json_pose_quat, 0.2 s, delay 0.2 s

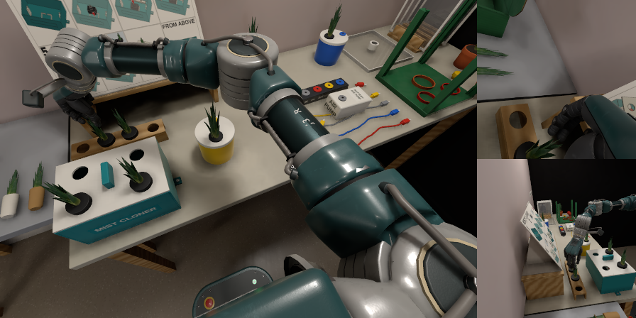R 631 203 138, -1 0 -100, 69 72 -1, 30, tips 15 24 124, 23 69 125, 6 69 125, -9 40 66, -22 39 59. Base. Head -22 57. Camera 119 -27 557, 50 -20 -84, -37 -93 0
{"arm": {"position": [0.631, 0.203, 0.138], "rotation": [0.003, -0.372, -0.928, 0.002], "gripper": 0.030, "thumb": [0.015, 0.024, 0.124], "index": [0.023, 0.069, 0.125], "middle": [0.006, 0.069, 0.125], "ring": [-0.009, 0.040, 0.066], "little": [-0.022, 0.039, 0.059]}, "base": [0.000, 0.000, 0.000], "head": [-0.379, 1.001]}

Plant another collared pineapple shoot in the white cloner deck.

{"arm": {"position": [0.632, 0.203, 0.082], "rotation": [0.003, -0.372, -0.928, 0.001], "gripper": 0.025, "thumb": [0.015, 0.026, 0.124], "index": [0.023, 0.067, 0.125], "middle": [0.006, 0.066, 0.125], "ring": [-0.009, 0.041, 0.066]}, "head": [-0.378, 1.001]}
